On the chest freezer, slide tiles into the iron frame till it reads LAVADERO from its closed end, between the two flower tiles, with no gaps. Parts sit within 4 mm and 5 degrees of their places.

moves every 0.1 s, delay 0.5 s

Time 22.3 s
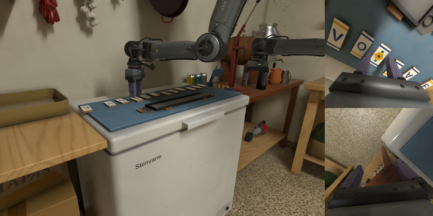C518 R628553520500600500400500503094e670499439 L464558476500600500449500414045e540501428

hold
L500501500
L500505500
L500510500
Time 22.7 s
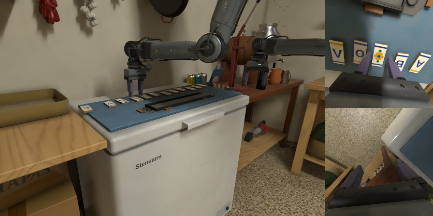C518 R628553520500600500400500503094e670499439 L464558476500600500422500437045e540501428

L500510500
L500508500
hold
hold
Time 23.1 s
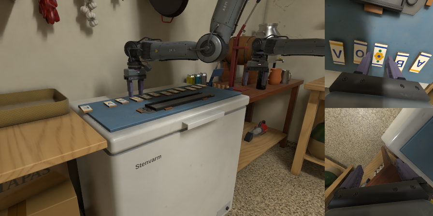C518 R628553520500600500400500503094e670499439 L464558476500600500422500437045e540501428

L500500500500500500485
hold
hold
hold
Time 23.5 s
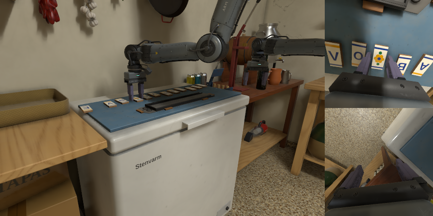C518 R628553520500600500400500503094e670499439 L464562476500600500422500437045e541501429

hold
hold
L500499500
L500491500500500500496
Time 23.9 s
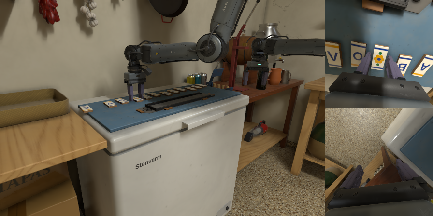C518 R628553520500600500400500503094e670499439 L464563476500600500422500437043e541501429

L502482500
L512485503
L525493507
L538498511
L545499513
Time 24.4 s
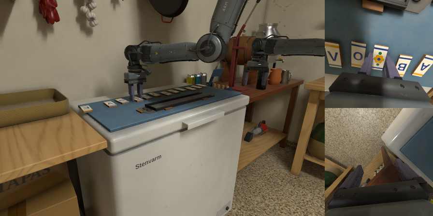C518 R628553520500600500400500503094e670499439 L464562476500600500422500437034e541501429

L548500514
L548500514
L548500514
L548500514
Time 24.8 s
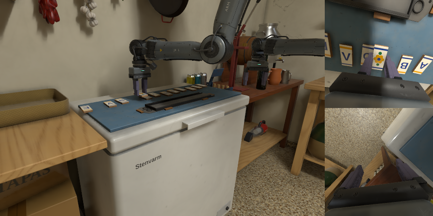C518 R628553520500600500400500503094e670499439 L472557478500600500422500437034e544502426

L548500514
L548500514
L548500514
L547500514
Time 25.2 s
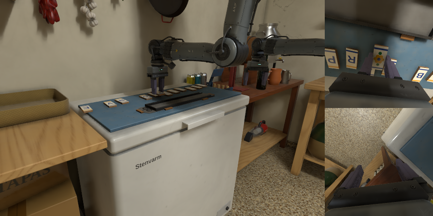C518 R628553520500600500400500503094e670499439 L493556484500600500422500437034e553504419

L547500514
L548500514e494500498
L548500514
L547500514
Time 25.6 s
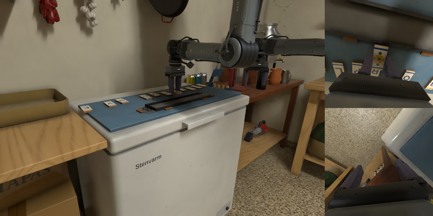C518 R628553520500600500400500503094e670499439 L515556491500600500422500437034e558505412

L548500515
L546500514
L537505511
L526510507
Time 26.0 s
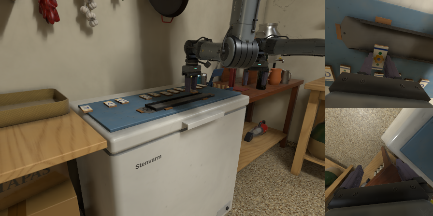C518 R628553520500600500400500503094e670499439 L536557497500600500422500437034e556504410

L514507504
L505503501
hold
hold
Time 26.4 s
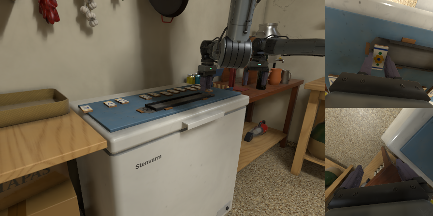C518 R629553520500600500400500503094e670499439 L557557503500600500422500437034e554505413

hold
L499502500
L498504499
L498505499
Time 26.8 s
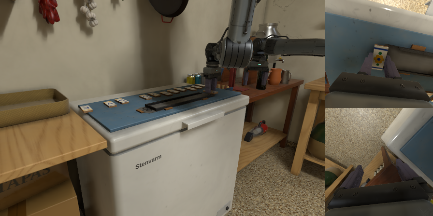C518 R628553520500600500400500503094e670499439 L562560504500600500422500437034e556505415

L498506498500501500511
L496504496
L492501494
L486500489
L484500486
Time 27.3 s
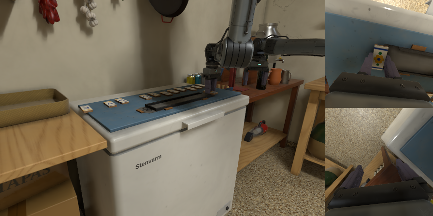C518 R628553520500600500400500503094e670499439 L562561504500600500422500437034e557505415

L482500485
L481501485
L482500486
L486500489
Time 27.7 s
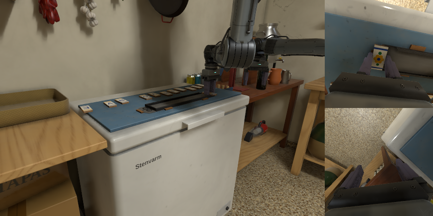C518 R629553520500600500400500503094e670499439 L560562502500600500422500438044e557505413

L492500494
hold
hold
hold
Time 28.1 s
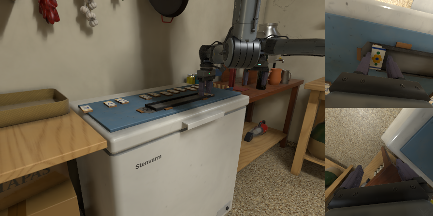C518 R628553520500600500400500503094e670499439 L552562496500600500422500438045e558504407

L501490500
L500482502
L492486510500499500500
L485493520500498500500
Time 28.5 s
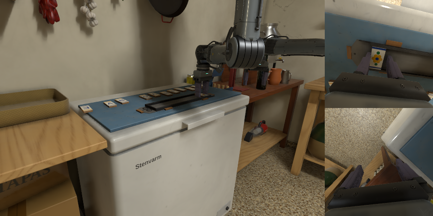C518 R628553520500600500400500503094e670499439 L548562493500600500422500438045e559504404

L479497530500497500500
L474499536500497500500
L472500538500497500500
L472500538500497500500
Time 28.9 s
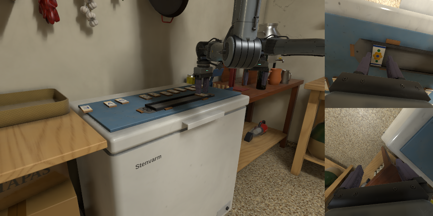C518 R628553520500600500400500503094e670499439 L547558493500600500422500438045e556504404

L472500538500498501500
L473500536500498501500
L478502529501497500500
L485505521
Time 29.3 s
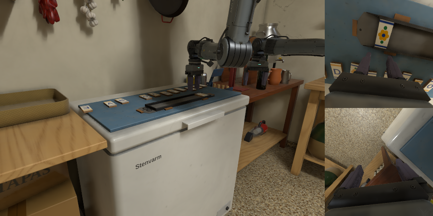C518 R628553520500600500400500503094e670499439 L538557507500600500424500435045e555505418

L493505510
hold
hold
hold
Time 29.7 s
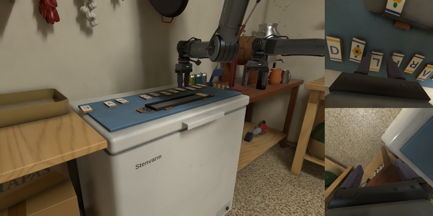C518 R628553520500600500400500503094e670499439 L526557524500600499427500432045e552502437

L500505501500501500500
L501510502500502500500
L501510501
L500507500
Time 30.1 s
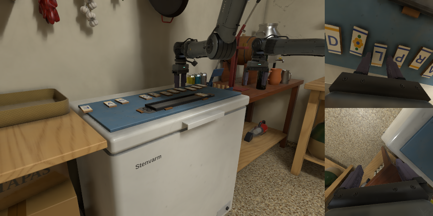C518 R628553520500600500400500503094e670499439 L523558527500600500428500431045e552500443

L500504500
hold
hold
L500500500500500500485
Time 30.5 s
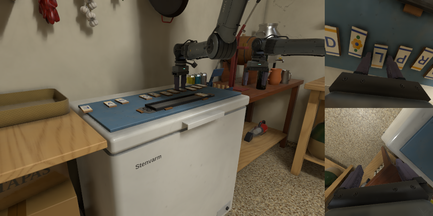C518 R628553520500600500400500503094e670499439 L523561528500600500426500432045e552500443

hold
hold
hold
hold
hold
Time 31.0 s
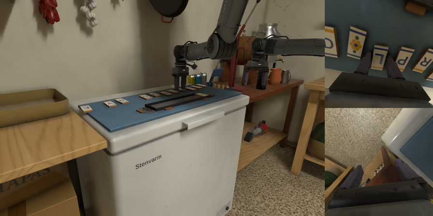C518 R628553520500600500400500503094e670499439 L523562528500600500427500432045e553500444

L500498500500500500496
L500490500
L502482499
L511485493499501500500
L521493486
L533498479500502500500
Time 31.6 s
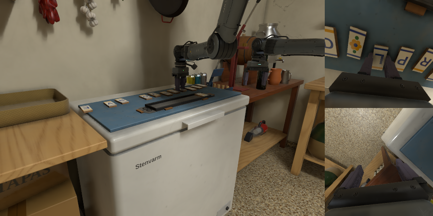C518 R628553520500600500400500503094e670499439 L523563528500600500427500432034e553500444

L540500475500502500500
L542501474500502500500
L542500475500502500500
L543500474500502499500
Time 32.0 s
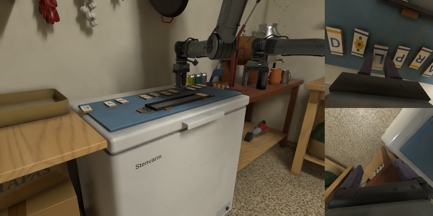C518 R628553520500600500400500503094e670499439 L525557527500600500426500433034e552500441

L541501475499502499500
L533506480499502500500
L523510486500502500500
L512508493
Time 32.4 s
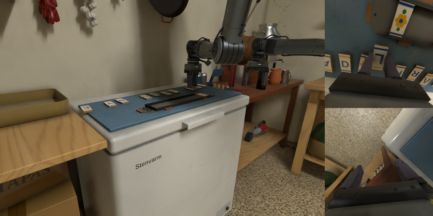C518 R629553520500600500400500503094e670499439 L541556516499600500424500435034e555504428

hold
hold
hold
hold
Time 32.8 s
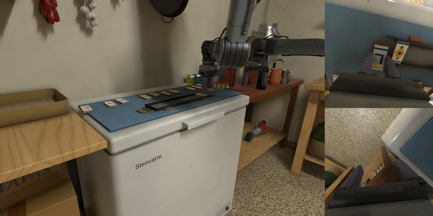C518 R629553520500600500400500503094e670499439 L559558506499600499422499437034e555505417

hold
L500502500
L500505499
L500506499
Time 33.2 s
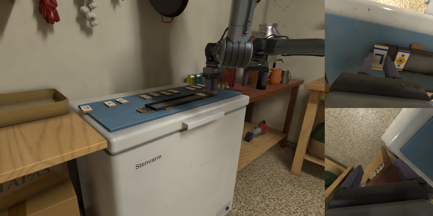C518 R628553520500600500400500503094e670499439 L562560504500600500422500438034e556505415

L499506499500500500511
L495503496
L491501493
L487501489
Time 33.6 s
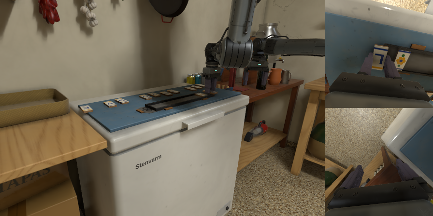C518 R628553520500600500400500503094e670499439 L562560504500600500422500438034e556505415

L484500487
L481500485
L481500484
L483500486
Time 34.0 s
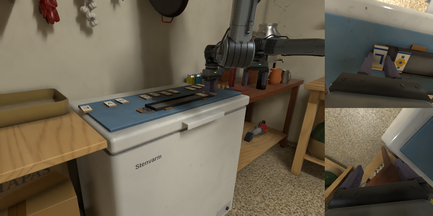C518 R629553520500600500400500503094e670499439 L560562503500600500422500438041e557505414

L486500489
L492500494
hold
hold
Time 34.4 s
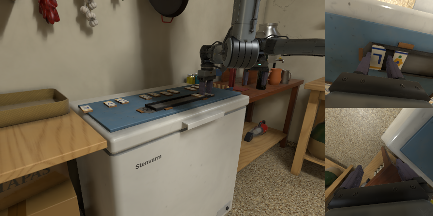C518 R628553520500600500400500503094e670499439 L553562497500600500422500438045e557504409

L500500500
L500498500
L500490500
L501483503
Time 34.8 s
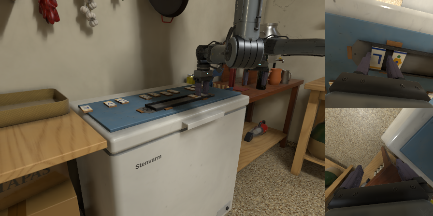C518 R628553520500600500400500503094e670499439 L548562493500600500422500438045e558504404

L502486513
L505493525
L507498537
L508500545
L508500547
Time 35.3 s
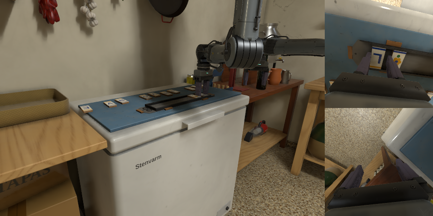C518 R629553520500600500400500503094e670499439 L548560493500600500422500438045e557504404

L508499547
L508499547
L508500548
L508500548
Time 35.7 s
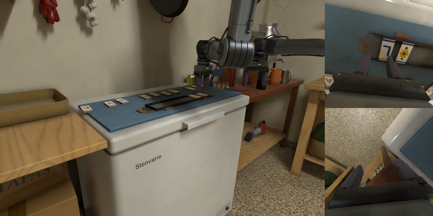C518 R628553520500600500400500503094e670499439 L550557503500600500422500438045e555505414

L509499547
L509499547
L507500545
L506503537
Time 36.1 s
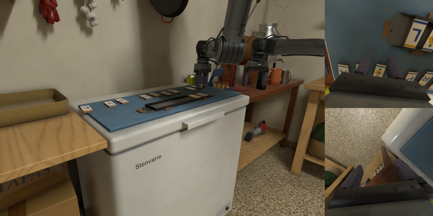C518 R628553520500600500400500503094e670499439 L554557524500600499422500438045e557503435

L505506526
L502505512
L500502503
hold
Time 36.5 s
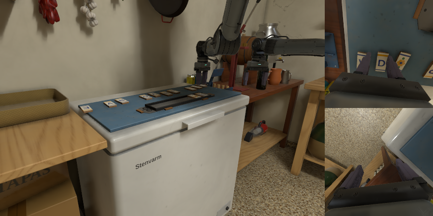C518 R628553520500600500400500503094e670499439 L558557545500600499422499438045e561495456

hold
L503500501500502500500
L504502502500503500500
L503505502
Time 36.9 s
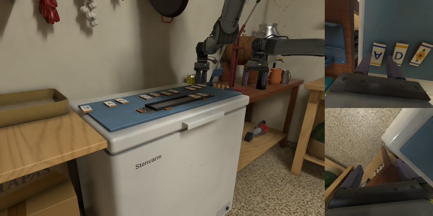C518 R629553520500600500400500503094e670499439 L560558557500600500422500438045e564486469

L501508501
L500509500
L500508499
hold
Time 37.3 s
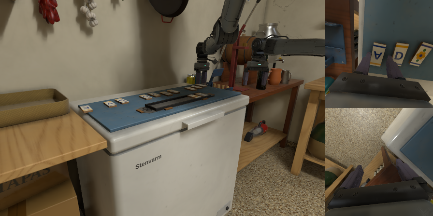C518 R628553520500600500400500503094e670499439 L560558557500600500421500439045e564486469

L500501500
L500500500500501500485
hold
L499500500500500500500
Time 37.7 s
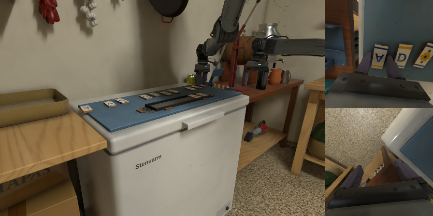C518 R628553520500600500400500503094e670499439 L561561558500600500420500440045e564484471

hold
hold
hold
L500498500500500500496
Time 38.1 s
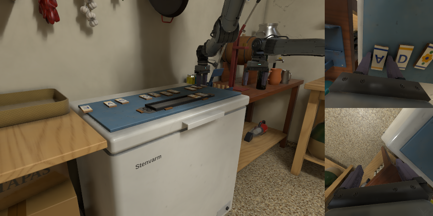C518 R628553520500600500400500503094e670499439 L561562558500600500420500441045e564484471

L500490500
L500483498
L500486488
L501493475
L501498462500499500500
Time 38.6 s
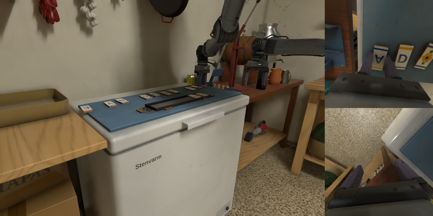C518 R628553520500600500400500503094e670499439 L561563558500600500420500441034e564484471

L501500455
L501501453499499500500
L501500452499499500500
L502500453
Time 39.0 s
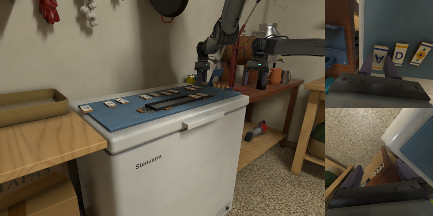C518 R628553520500600500400500503094e670499439 L561557556500600500420500440034e564488467

L501501452500499500500
L501501453
L501501454499499500500
L501506463
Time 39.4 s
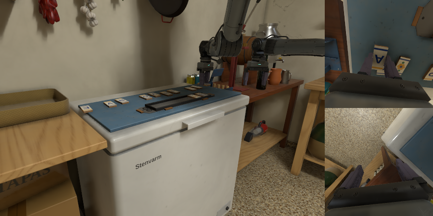C518 R628553520500600500400500503094e670499439 L561556537500600500420500439034e561499448

L501511474
L501508487
hold
hold
